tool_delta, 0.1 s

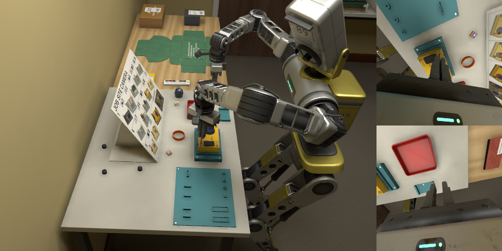R 149 819 1214, 0 100 0, 2 0 100, 16. L 84 828 877, 0 100 0, -81 0 59, 2. Base. Camera 942, 3 67 74, 100 -4 0

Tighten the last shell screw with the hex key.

R500500500 L500500503500500558498 B500500500
